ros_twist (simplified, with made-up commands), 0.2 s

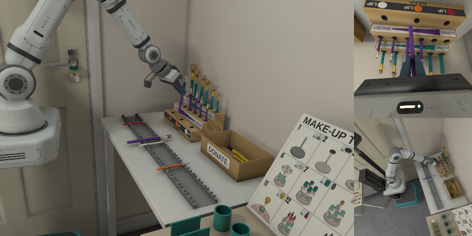R 667 122 181, 67 14 -73, -28 96 -7, 9. Camera 259 -1057 522, 29 89 -35, 95 -30 4

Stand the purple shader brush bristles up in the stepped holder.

twist: {linear: {x: 0.084, y: 0.205, z: 0.011}, angular: {x: 0.35, y: -0.46, z: 0.06}}
gripper: {position: 0.000}
